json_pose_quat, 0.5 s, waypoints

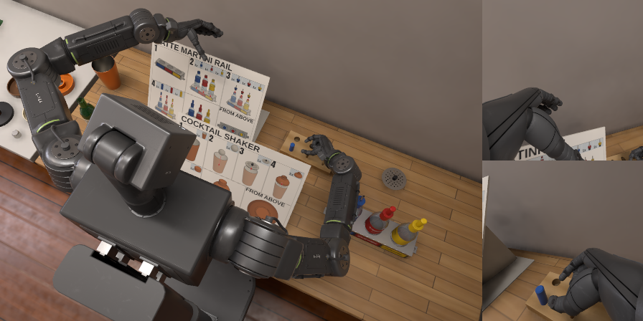R 544 -201 85, -6 74 -67, 100 7 0, 16, tips 13 20 105, 13 59 105, 5 36 62, -8 34 56, -18 33 50. L 583 148 374, 0 -76 -65, -100 0 0, 81, tips 13 10 103, 18 -89 104, 3 -90 105, -11 -90 102, -23 -88 86. Base. Camera -84 -248 1243, 38 17 -91, 41 -91 0
{"right": {"position": [0.544, -0.201, 0.085], "rotation": [0.297, -0.623, -0.669, -0.275], "gripper": 0.016, "thumb": [0.013, 0.020, 0.105], "index": [0.013, 0.059, 0.105], "middle": [0.005, 0.036, 0.062], "ring": [-0.008, 0.034, 0.056], "little": [-0.018, 0.033, 0.050]}, "left": {"position": [0.583, 0.148, 0.374], "rotation": [0.298, 0.640, -0.642, 0.297], "gripper": 0.081, "thumb": [0.013, 0.010, 0.103], "index": [0.018, -0.089, 0.104], "middle": [0.003, -0.090, 0.105], "ring": [-0.011, -0.090, 0.102], "little": [-0.023, -0.088, 0.086]}, "base": [0.000, 0.000, 0.000]}

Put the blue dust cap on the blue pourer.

{"right": {"position": [0.542, -0.180, 0.068], "rotation": [0.300, -0.622, -0.671, -0.270], "index": [0.013, 0.060, 0.105], "ring": [-0.008, 0.034, 0.055], "little": [-0.017, 0.033, 0.050]}, "left": {"little": [-0.024, -0.088, 0.086]}}
